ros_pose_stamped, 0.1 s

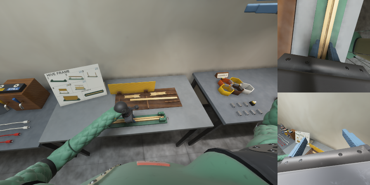R 521 -472 732, 82 54 -16, 56 -82 12, 110. L 504 -34 25, -2 -38 -92, -100 6 0, 27. Head -9 50. Camera 135 -16 809, 63 -10 -77, -15 -99 0
right_pose: {position: {x: 0.5210, y: -0.4718, z: 0.7324}, orientation: {x: -0.714, y: -0.264, z: -0.631, w: 0.147}}
right_gripper: {position: 0.1100}
left_pose: {position: {x: 0.5040, y: -0.0337, z: 0.0251}, orientation: {x: 0.672, y: -0.715, z: 0.133, w: 0.141}}
left_gripper: {position: 0.0266}
head: {pan: -0.153, tilt: 0.873}

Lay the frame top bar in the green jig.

right_pose: {position: {x: 0.5209, y: -0.4717, z: 0.7326}, orientation: {x: -0.714, y: -0.265, z: -0.632, w: 0.146}}
left_pose: {position: {x: 0.5039, y: -0.0344, z: 0.0238}, orientation: {x: 0.672, y: -0.715, z: 0.133, w: 0.141}}
left_gripper: {position: 0.0496}
